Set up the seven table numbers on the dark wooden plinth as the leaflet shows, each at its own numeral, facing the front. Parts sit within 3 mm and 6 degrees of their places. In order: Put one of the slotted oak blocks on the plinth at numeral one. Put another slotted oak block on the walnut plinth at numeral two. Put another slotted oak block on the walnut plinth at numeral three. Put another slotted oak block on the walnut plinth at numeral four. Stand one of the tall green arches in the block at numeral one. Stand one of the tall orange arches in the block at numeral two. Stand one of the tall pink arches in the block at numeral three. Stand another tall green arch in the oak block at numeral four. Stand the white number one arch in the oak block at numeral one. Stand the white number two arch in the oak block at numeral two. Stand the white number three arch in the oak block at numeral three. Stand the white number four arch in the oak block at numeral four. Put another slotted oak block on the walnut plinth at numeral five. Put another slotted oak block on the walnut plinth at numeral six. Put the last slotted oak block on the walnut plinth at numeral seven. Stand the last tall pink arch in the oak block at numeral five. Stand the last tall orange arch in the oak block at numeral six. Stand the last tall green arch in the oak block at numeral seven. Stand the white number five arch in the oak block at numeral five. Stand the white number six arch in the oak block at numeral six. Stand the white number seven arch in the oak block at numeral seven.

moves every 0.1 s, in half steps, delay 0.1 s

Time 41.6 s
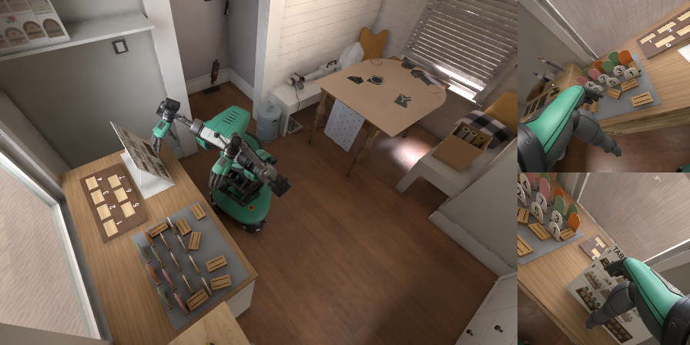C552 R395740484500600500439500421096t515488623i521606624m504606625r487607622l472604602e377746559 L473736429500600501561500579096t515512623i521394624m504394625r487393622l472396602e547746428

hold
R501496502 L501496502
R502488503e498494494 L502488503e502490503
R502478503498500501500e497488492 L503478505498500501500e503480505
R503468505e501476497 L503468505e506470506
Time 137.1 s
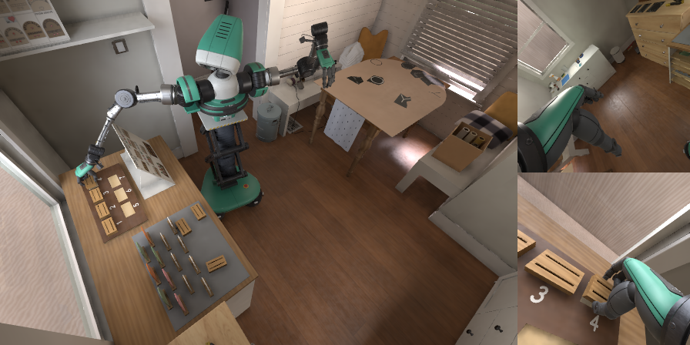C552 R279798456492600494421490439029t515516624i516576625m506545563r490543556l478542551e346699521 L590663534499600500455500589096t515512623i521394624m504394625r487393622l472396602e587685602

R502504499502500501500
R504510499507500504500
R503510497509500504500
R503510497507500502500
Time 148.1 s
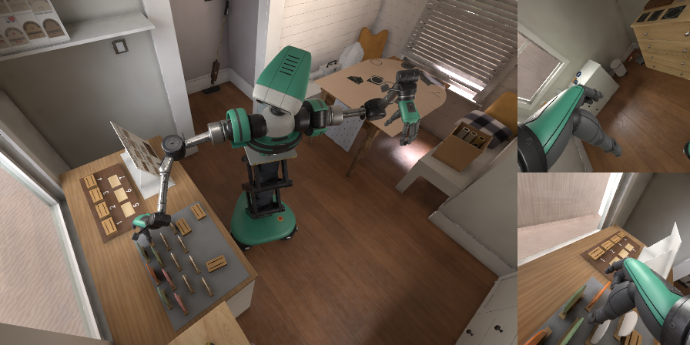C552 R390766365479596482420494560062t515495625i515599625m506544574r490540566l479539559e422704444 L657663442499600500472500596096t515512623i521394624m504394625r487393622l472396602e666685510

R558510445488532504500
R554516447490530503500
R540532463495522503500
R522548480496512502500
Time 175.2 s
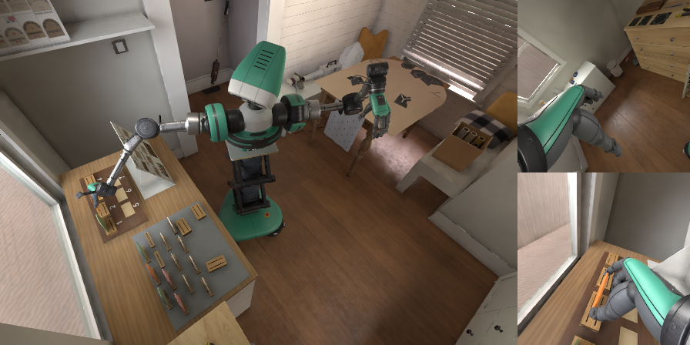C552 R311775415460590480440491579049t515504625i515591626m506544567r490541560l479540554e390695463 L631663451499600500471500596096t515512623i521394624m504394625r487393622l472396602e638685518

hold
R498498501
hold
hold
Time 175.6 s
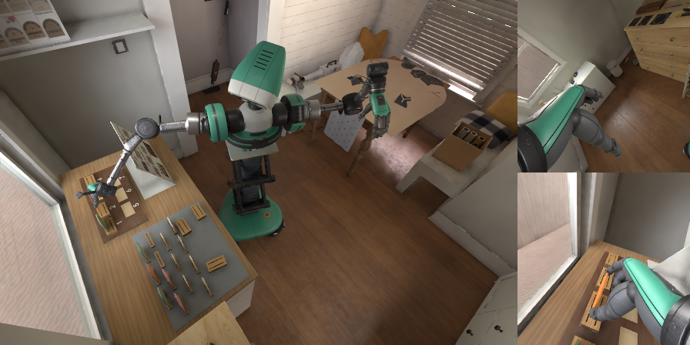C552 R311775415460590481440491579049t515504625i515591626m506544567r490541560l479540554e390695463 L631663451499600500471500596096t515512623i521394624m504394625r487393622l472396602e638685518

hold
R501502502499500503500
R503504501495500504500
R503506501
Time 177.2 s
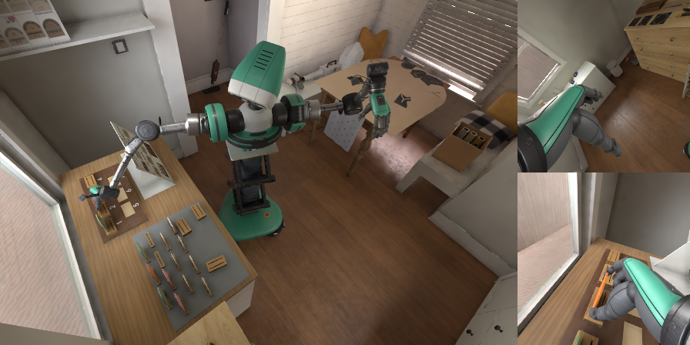C552 R312779413459589479440491579048t515504625i515591626m506544567r490541560l479540554e391697462 L631663451499600500471500596096t515512623i521394624m504394625r487393622l472396602e638685518

R490500503497500488500
R488502503496500487500
R488504503497500488500
R490502503499500489500
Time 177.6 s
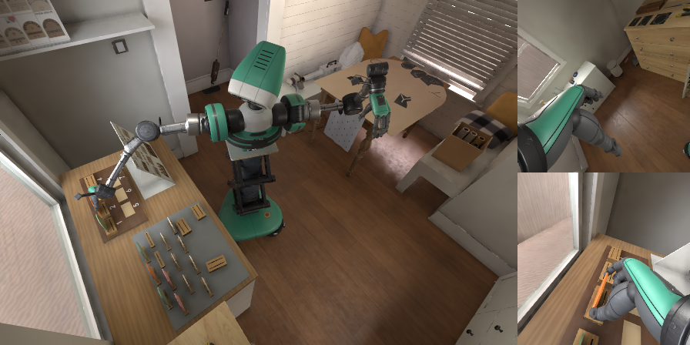C552 R311779413465591477439497579048t515504625i515591626m506544567r490541560l479540554e391697461 L631663451499600500471500596096t515512623i521394624m504394625r487393622l472396602e638685518

R494500501
R498500501499500498500
hold
hold
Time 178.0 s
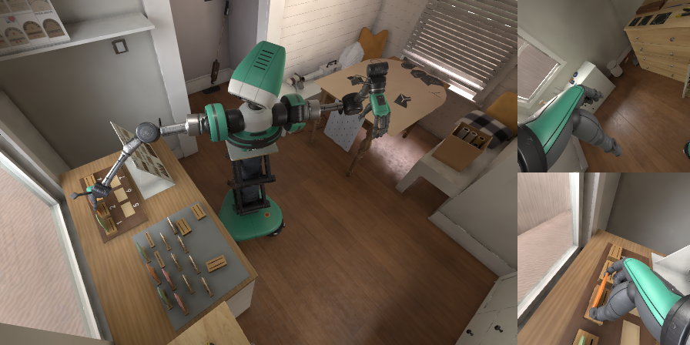C552 R309780413470593476439501579048t515504625i515591626m506544567r490541560l479540554e391699461 L631663451499600500471500596096t515512623i521394624m504394625r487393622l472396602e638685518

R500504500
R500508500
R502508499
R500506500
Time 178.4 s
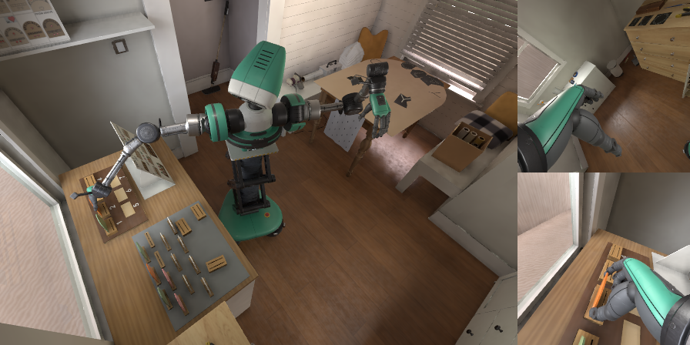C552 R309781413470592476439501579048t515504625i515591626m506544567r490541560l479540554e391699460 L631663451499600500471500596096t515512623i521394624m504394625r487393622l472396602e638685518

R501504502
R501502502
hold
Rt500504500i501496500l500500499
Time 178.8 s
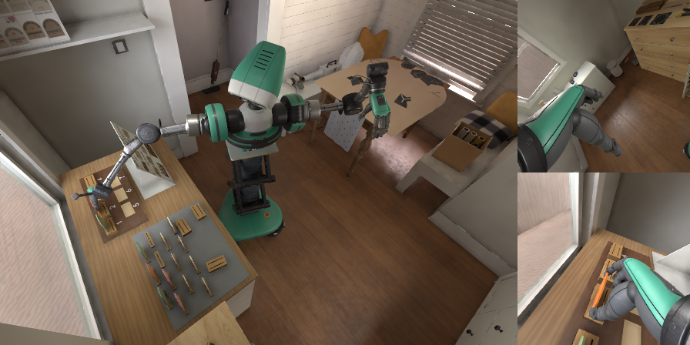C552 R310782413470592476439501579048t515504625i515591626m506544567r490541560l479540554e391700460 L631663451499600500471500596096t515512623i521394624m504394625r487393622l472396602e638685518

Rt500501500i500499500l500500499
Rt500499500i500501500l500500501
R500500500t500499500i500502500l500500501
Rt500498500i500502500
Rt500498500i500502500
Rt500494500i500505500m500500501r500500501
Rt500494500m500500504r500499503l501499502
Rt500495500i500503500m500500505r500499505l501499503
Ri500501500m500500505l501499503
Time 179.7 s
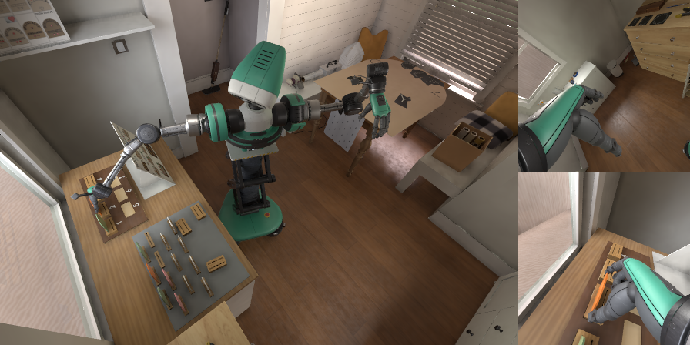C552 R310782413470592476439501579060t515496625i515598626m506543569r490540561l479540556e391700460 L631663451499600500471500596096t515512623i521394624m504394625r487393622l472396602e638685518

Rt500499500l500500502
Rm500500502r500500502l500500502
hold
Rm500500501
hold
R500496500
R500484500
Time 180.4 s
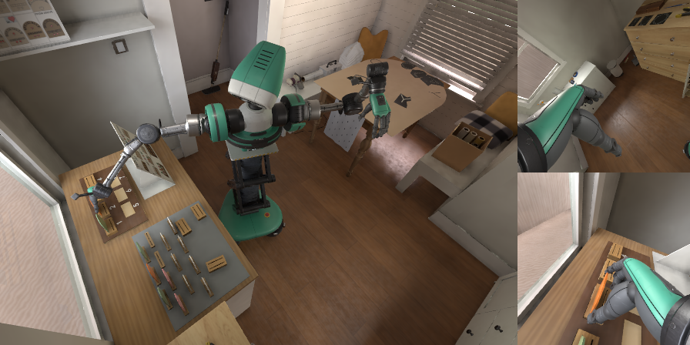C552 R310782413470592476439501579061t515495625i515599626m506543574r490540566l479539559e391700460 L631663451499600500471500596096t515512623i521394624m504394625r487393622l472396602e638685518

R502468499
R507452497500504500500
R514444493500510500500
R526444490502516499500
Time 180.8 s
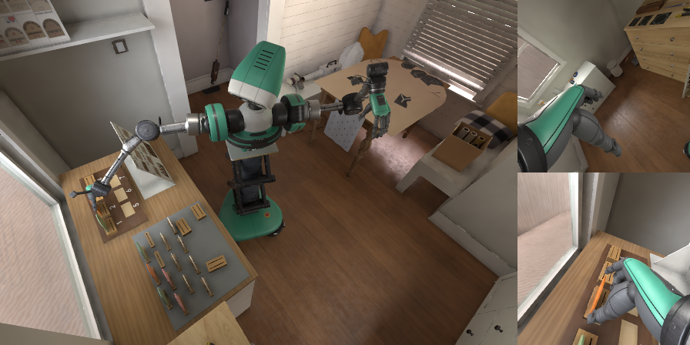C552 R310776413470592476440501580061t515495625i515599626m506543574r490540566l479539559e391696462 L631663451499600500471500596096t515512623i521394624m504394625r487393622l472396602e638685518

R536450487501522497500
R532466489501518497500
R521480492502512499500
R509490496
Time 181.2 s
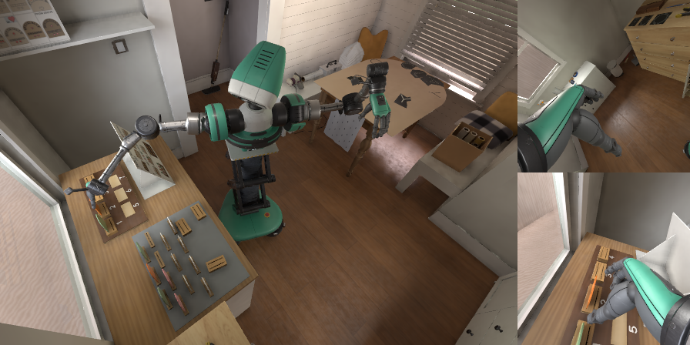C552 R317765411468593481451501587061t515495625i515599626m506543574r490540566l479539559e390694463 L631663451499600500471500596096t515512623i521394624m504394625r487393622l472396602e638685518

hold
hold
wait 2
R502502499
R502502499500502500500
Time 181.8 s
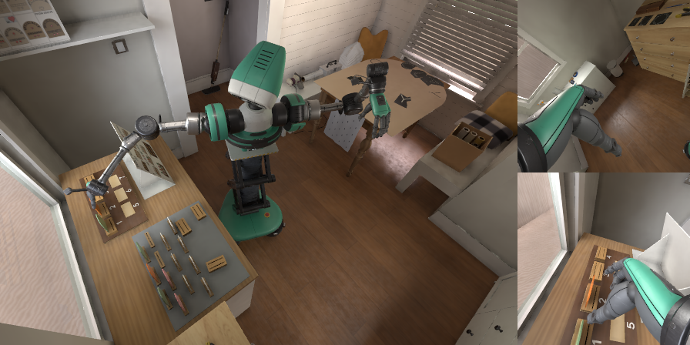C552 R318764410468593482454501589061t515495625i515599626m506543574r490540566l479539559e390694463 L631663451499600500471500596096t515512623i521394624m504394625r487393622l472396602e638685518

hold
hold
hold
B503501502
B508505506
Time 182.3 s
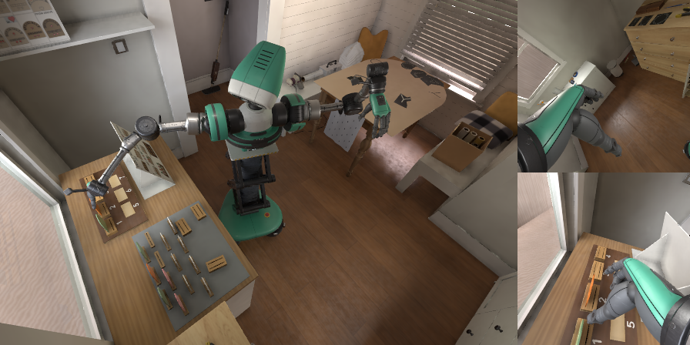C552 R318765410468593482454501589061t515495625i515599626m506543574r490540566l479539559e391694463 L631663451499600500471500596096t515512623i521394624m504394625r487393622l472396602e638685518

B514508510
B520511514
B525515518
B529518521
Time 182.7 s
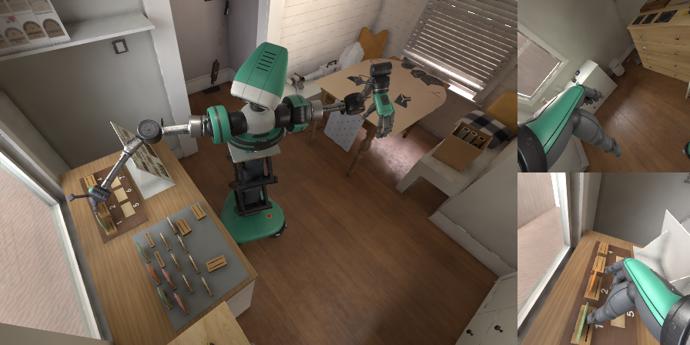C552 R325765401469593481452501588061t515495625i515599626m506543574r490540566l479539559e397694455 L636662450499600500468500595096t515512623i521394624m504394625r487393622l472396602e643685517

B534520524
B538522526
B540524528
B542526530
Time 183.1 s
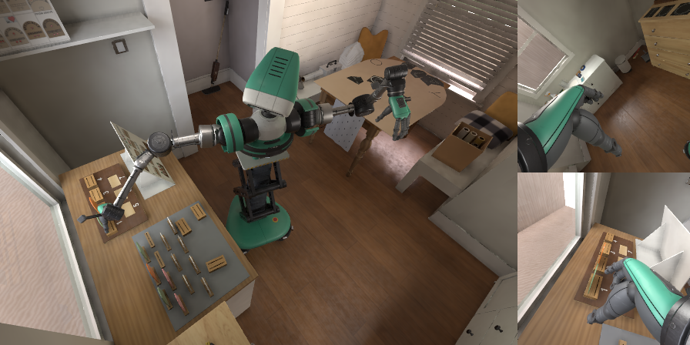C552 R346765376470593479446501584061t515495625i515599626m506543574r490540566l479539559e413694435 L653662448499600500461500592096t515512623i521394624m504394625r487393622l472396602e654685516

B544527532
B544527532
B544526532
B543526531
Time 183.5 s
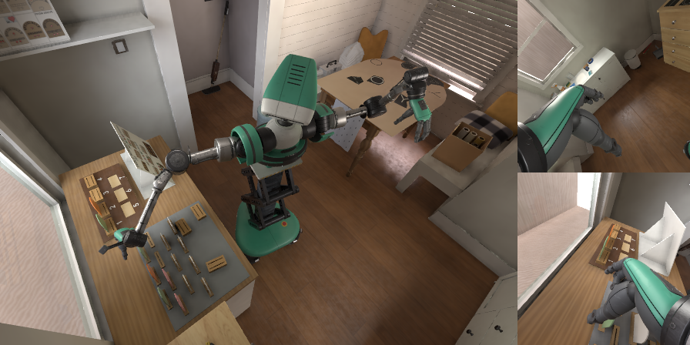C552 R376764346472593477438501578061t515495625i515599626m506543574r490540566l479539559e437694412 L675663447499600500453500588096t515512623i521394624m504394625r487393622l472396602e669685515

B541525529
B539523527
B536521526
B532519523
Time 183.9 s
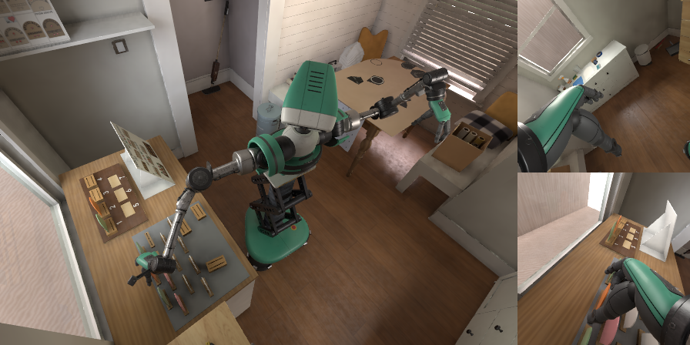C552 R407764321474593474431501573061t515495625i515599626m506543574r490540566l479539559e462694392 L696663448499600500445500583096t515512623i521394624m504394625r487393622l472396602e684685515

R496500503 B527516519
B522513515
B516510512
B511506508
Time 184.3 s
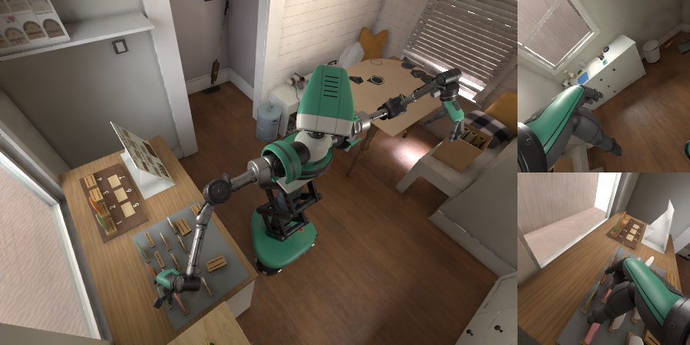C552 R427764307475593473427501569061t515495625i515599626m506543574r490540566l479539559e479694380 L709663449499600500440499580096t515512623i521394624m504394625r487393622l472396602e693685516

hold
hold
hold
hold
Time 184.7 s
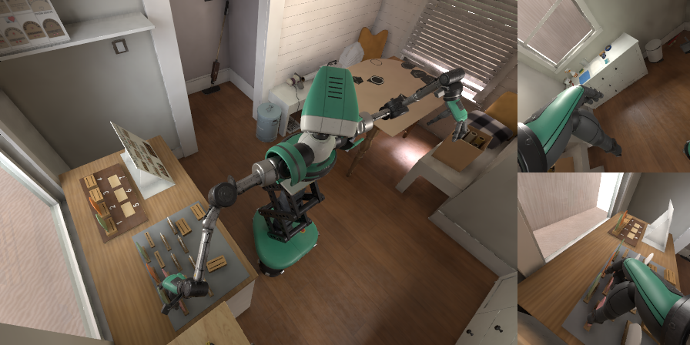C552 R434764302476593472426501567061t515495625i515599626m506543574r490540566l479539559e483694377 L713663450499600500439500579096t515512623i521394624m504394625r487393622l472396602e695685516

hold
hold
R508506499500504500500
R514514501500510500500
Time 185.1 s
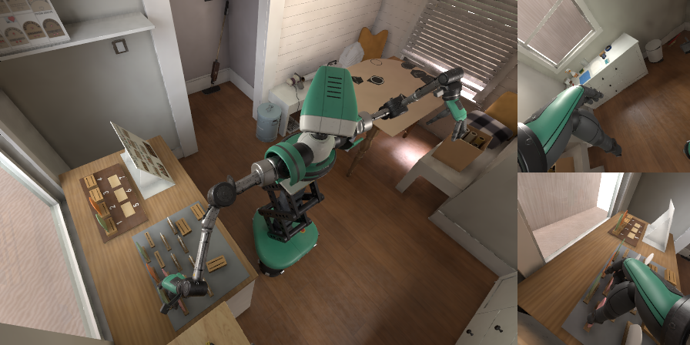C552 R433764302476593472426501567061t515495625i515599626m506543574r490540566l479539559e483694377 L712663450499600500439500579096t515512623i521394624m504394625r487393622l472396602e695685516

R522526500502518500500
R528534500502522498500
R526542500502518498500
R520544500502514500500
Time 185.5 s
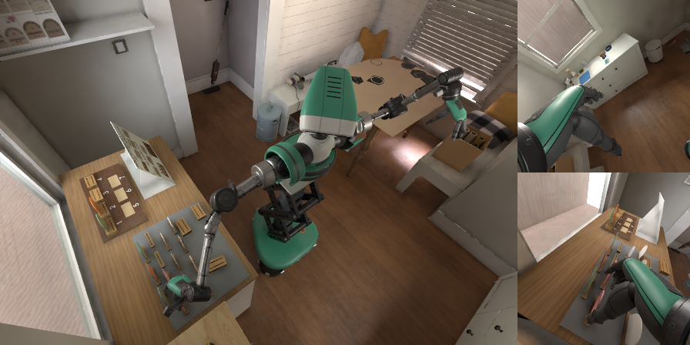C552 R437769303474593475433501574061t515495625i515599626m506543574r490540566l479539559e486699373 L712662451499600500439500579096t515512623i521394624m504394625r487393622l472396602e695685516

R510536501
R502524502
hold
R500504500
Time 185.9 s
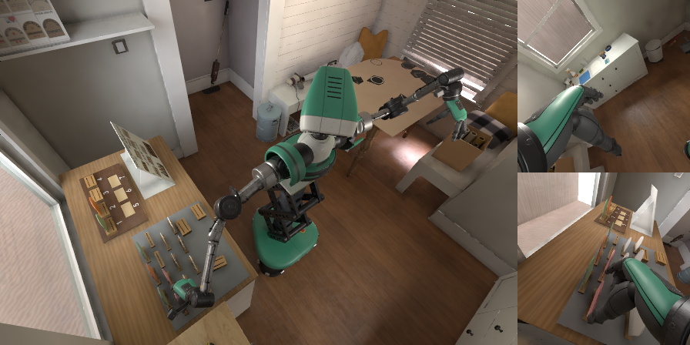C552 R440777303472594478439500579061t515495625i515599626m506543574r490540566l479539559e489704370 L712663450499600500439500579096t515512623i521394624m504394625r487393622l472396602e695685516

hold
hold
hold
hold
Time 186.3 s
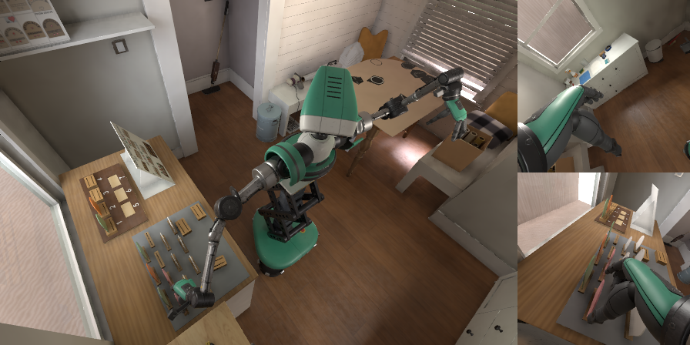C552 R440778303472594478439500579061t515495625i515599626m506543574r490540566l479539559e489705370 L712663450499600500439500579096t515512623i521394624m504394625r487393622l472396602e695685516

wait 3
R500498500
hold
R502498500
hold
hold
R500512498
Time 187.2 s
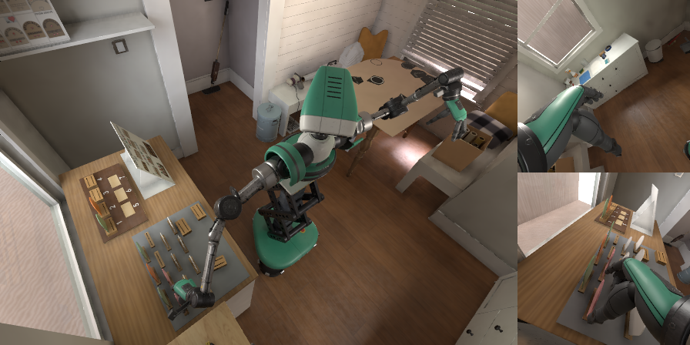C552 R441778303472594478439501579061t515495625i515599626m506543574r490540566l479539559e489704370 L712663450499600500439500579096t515512623i521394624m504394625r487393622l472396602e695685516

R502526498
R502530498
R500526500
R500518500
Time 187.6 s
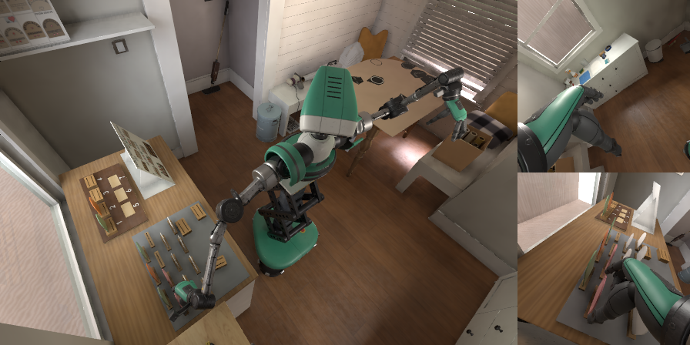C552 R441783302472594478439501579061t515495625i515599626m506543574r490540566l479539559e491707368 L712663450499600500439500579096t515512623i521394624m504394625r487393622l472396602e695685516

R502512500498500498500
hold
R498500502500500500500
hold
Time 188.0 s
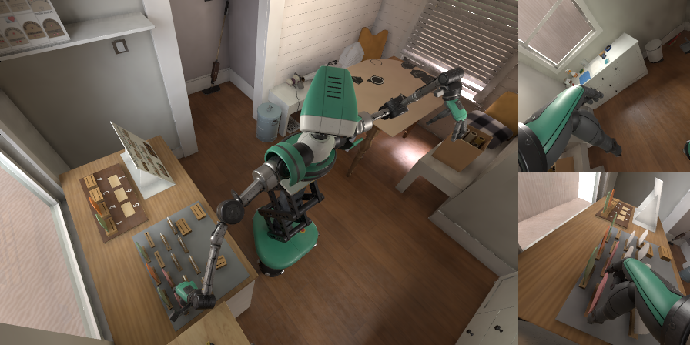C552 R441785302473594478439502579061t515495625i515599626m506543574r490540566l479539559e491709368 L712663450499600500439500579096t515512623i521394624m504394625r487393622l472396602e695685516

R500500500t500505500i500495500
Rt500510500i500490500
Rt500503500i500498500
Rt500504500i500497500m500500497r500500498l500500498
Rt500505500i500496500r500500497
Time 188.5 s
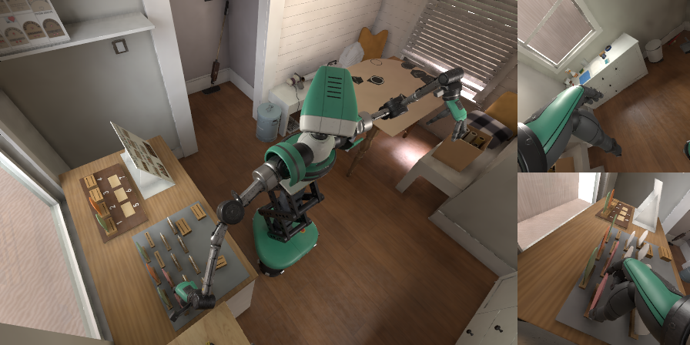C552 R441785302473594478439501579051t515502625i515592626m506543574r490540566l479539559e492709368 L712663450499600500439500579096t515512623i521394624m504394625r487393622l472396602e695685516

Rm500500497l501500497
Ri500496500m500500497r500500497
Rt500505500i500495500m500500497r500500497l501500498
Ri500494500m500500497l500501498
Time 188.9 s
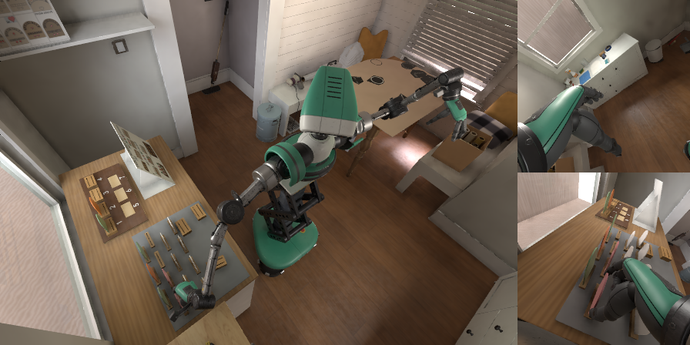C552 R441785302473594478439501579049t515503625i515591626m506543570r491540562l479539556e492709368 L712663450499600500439500579096t515512623i521394624m504394625r487393622l472396602e695685516

Rm500500497r499501498
Rt500506500m500501498l500501499
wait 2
R500482500
R500464500
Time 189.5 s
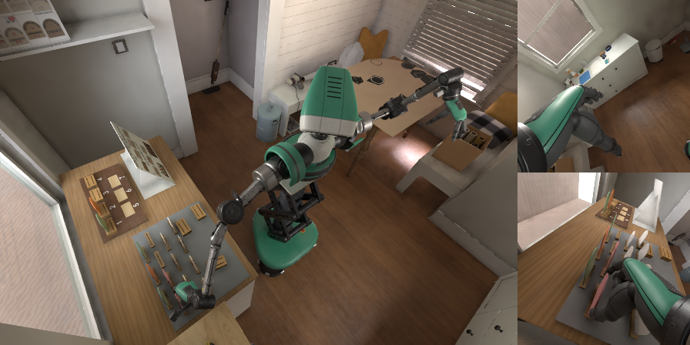C552 R441785302473594478439501579049t515503624i515590625m506544566r490541560l479540554e492709368 L712663450499600500439500579096t515512623i521394624m504394625r487393622l472396602e695685516

R500446500
R500432500
R496416502
R491406507500498500500
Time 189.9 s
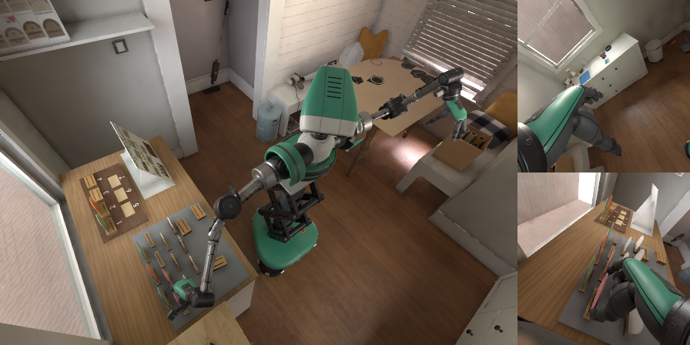C552 R441774302473594478439501579049t515503624i515590625m506544566r490541560l479540554e488703370 L712663450499600500439500579096t515512623i521394624m504394625r487393622l472396602e695685516

R472410521500496502500
R453422536500496504500
R440436549501494506500
R434446554501492506500e473454555
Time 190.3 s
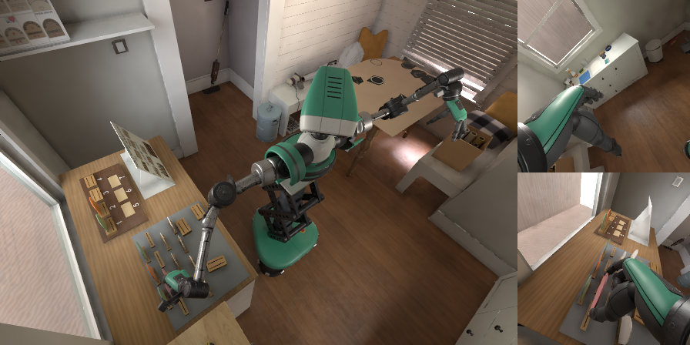C552 R435755307472593477438500578049t515503624i515590625m506544566r490541560l479540554e483692378 L712663450499600500439500579096t515512623i521394624m504394625r487393622l472396602e695685516

R436456552500494504500
R444466547502494504500
R459478536502496504500
R474486522500498504500
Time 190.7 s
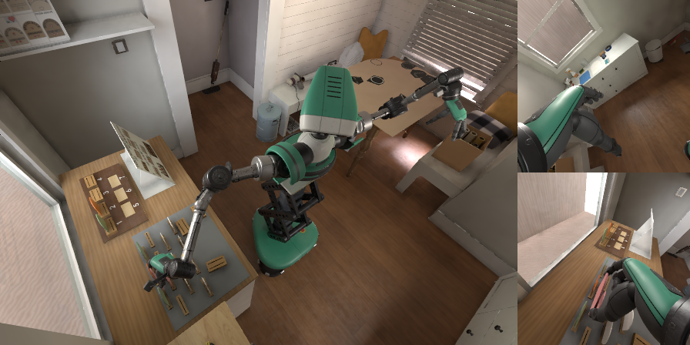C552 R421746318470592476433497575049t515503624i515590625m506544566r490541560l479540554e478683389 L712662451499600500439500579096t515512623i521394624m504394625r487393622l472396602e695685517

R489492509
R496496502
hold
hold
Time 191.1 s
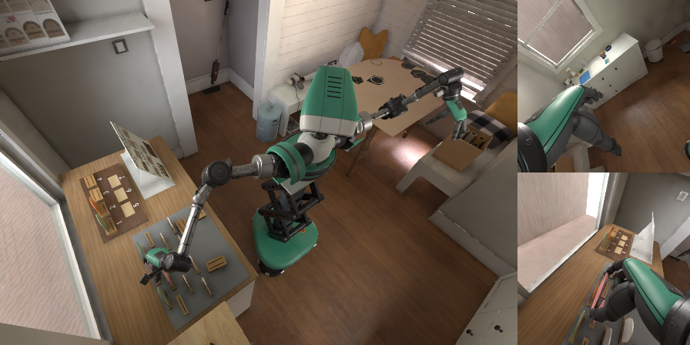C552 R418744321468592476433496574049t515503624i515590625m506544566r490541560l479540554e477681392 L712663450499600500439500579096t515512623i521394624m504394625r487393622l472396602e695685517

R500500500
B497499499
B491497498
B484494496
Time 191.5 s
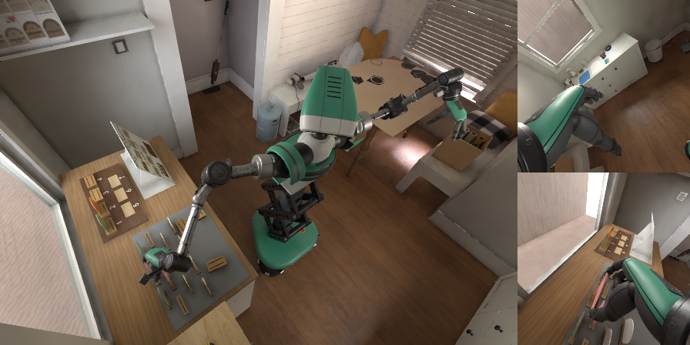C552 R417744322468592477433496574049t515503624i515590625m506544566r490541560l479540554e477681392 L712663450499600500439500579096t515512623i521394624m504394625r487393622l472396602e695685517

B478491494
B472489493
B466488491
B461486490
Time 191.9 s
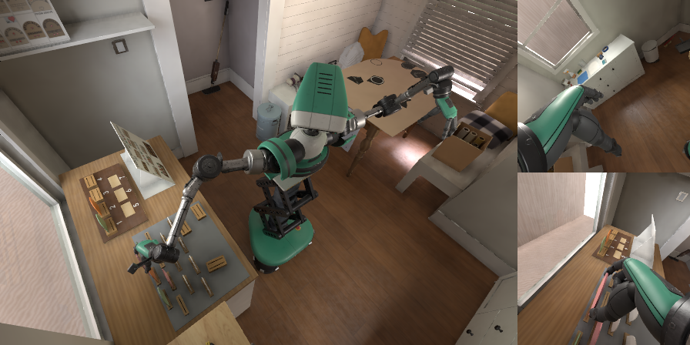C552 R404744331468592477434496575049t515503624i515590625m506544566r490541560l479540554e467681399 L701663454499600500441500580096t515512623i521394624m504394625r487393622l472396602e687685520

B457484489
B453482488
B449481487
B447481486
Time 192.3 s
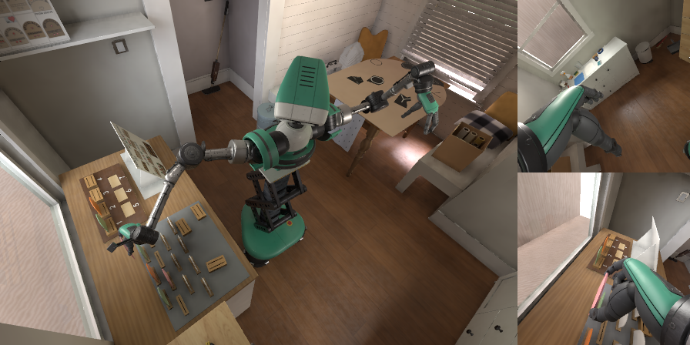C552 R383744348467592478437496578049t515503624i515590625m506544566r490541560l479540554e448681413 L684663461499600500443500582096t515512623i521394624m504394625r487393622l472396602e673685527

B446481485
B445480485
B445479486
B446480486
